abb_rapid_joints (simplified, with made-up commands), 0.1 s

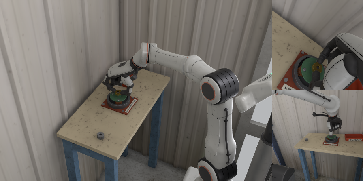R joints 32 6 104 16 48 -62, 596 -231 802, 0 -1 -100, 100 1 0, 10, tips 25 44 154, 25 89 156, 9 63 90, -14 60 79, -31 59 72. Torso joints 229. Camera 17 874 1880, 31 -70 -65, -91 -42 2
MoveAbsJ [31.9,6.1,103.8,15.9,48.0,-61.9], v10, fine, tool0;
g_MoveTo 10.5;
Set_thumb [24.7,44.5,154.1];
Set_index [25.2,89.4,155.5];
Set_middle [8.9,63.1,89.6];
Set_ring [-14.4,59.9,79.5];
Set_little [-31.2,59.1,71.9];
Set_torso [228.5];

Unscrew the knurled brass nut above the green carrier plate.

MoveAbsJ [34.5,10.4,98.8,20.1,59.3,-83.4], v200, fine, tool0;
g_MoveTo 0.0;
Set_thumb [27.3,65.4,144.5];
Set_index [28.8,70.1,145.8];
Set_middle [8.9,62.7,89.8];
Set_ring [-14.7,59.6,79.5];
Set_little [-30.6,59.1,71.8];
